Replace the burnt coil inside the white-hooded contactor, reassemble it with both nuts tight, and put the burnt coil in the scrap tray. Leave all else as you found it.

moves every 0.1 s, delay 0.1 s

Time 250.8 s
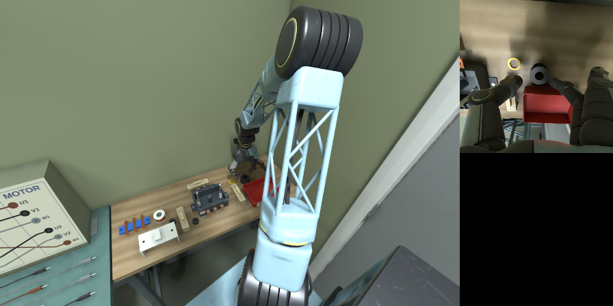C541 R516679421500600500591500542055t500460675i530612667m500538678r470613666e535521349

R444492478500492500500i500506495r500507495
R439494476500491500500i500505495
R438497473499490501500e478496494
R438499471499490501500i500502498e480498497
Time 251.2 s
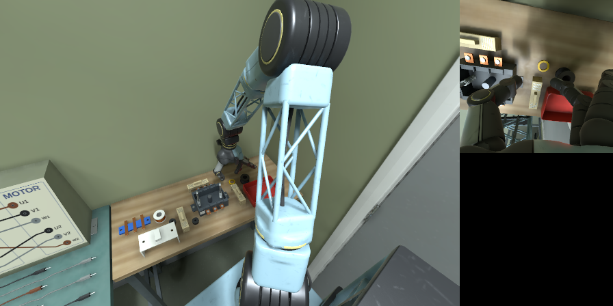C541 R496675414501600501586499551056t500459675i530623658m500538678r470624657e526518345

R440500470500490501500i500503497r500502498e479499497
R439501469500490500500i500503497e476499498
R440502467500490500500i500505496
R441503466499490500500r500503497
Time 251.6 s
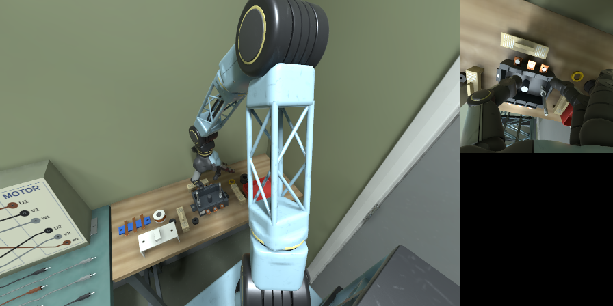C541 R471675402500600501578499563056t500459675i530620661m500538678r470623659e517517344

R443504465499490501500i500505496
R443504463499490501500i500504497e474504501
R444505462500490501500i500501498e474505501
R445505461500490501500e472505501
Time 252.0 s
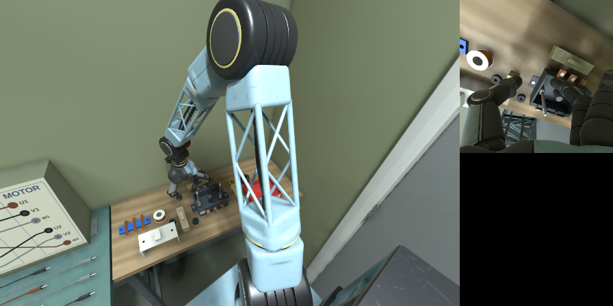C541 R448676389501600500568499573056t500459675i530624657m500538678r470622659e505518343

R450506463500491501500i500501499e472506501
R456506467500492500500i500505496e474506501
R469507475500495500500i500505496
R480507484499497501500i500502498
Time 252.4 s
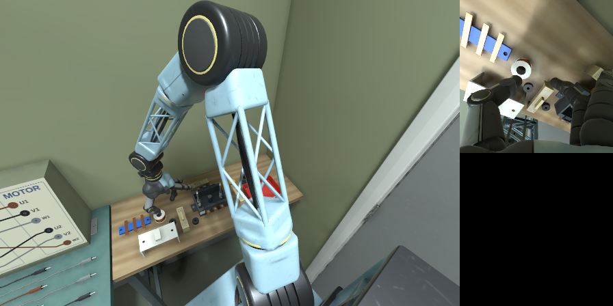C541 R427679374501600501558499581056t500459675i530622659m500538678r470622659e494520344

R491506493
R498506498i500501499
R501504500500500500500
R501502500
